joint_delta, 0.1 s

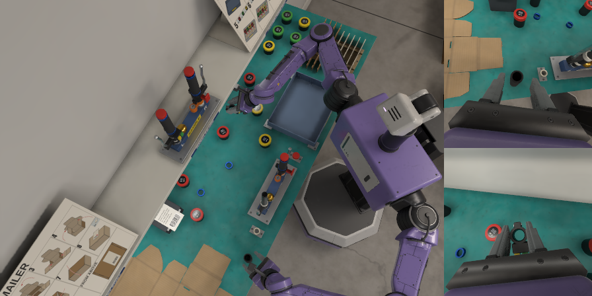R joints 108 113 63 137 16 79 44, 427 -479 126, 59 -36 -72, -52 -85 0, 34. L joints 99 49 71 88 109 53 -57, 609 147 132, 25 -59 -77, -92 -39 0, 54. Torso joints 718. Base. Camera 605 214 1556, -4 -35 -94, -92 39 -10

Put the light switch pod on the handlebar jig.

R515352510538427700604490 L500500500500501500499500 B500500500
